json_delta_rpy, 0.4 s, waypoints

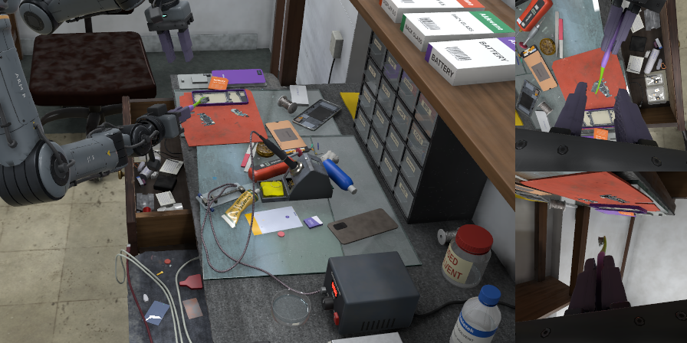R 388 83 105, 60 78 -18, -78 53 -32, 9. L 387 134 233, 23 -12 -97, -86 44 -26, 36. Base. Camera 273 -1177 902, 19 77 -61, 98 -19 7

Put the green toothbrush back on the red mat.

{"right": {"position": {"x": 6.5, "y": -20.5, "z": 4.1}, "rotation": {"roll": -25.8, "pitch": -30.6, "yaw": 16.9}, "grip": 0.00}, "left": {"position": {"x": 3.0, "y": -9.8, "z": -12.6}}, "base": {"forward": 0.0, "left": 0.1, "turn_left": 0.0}}
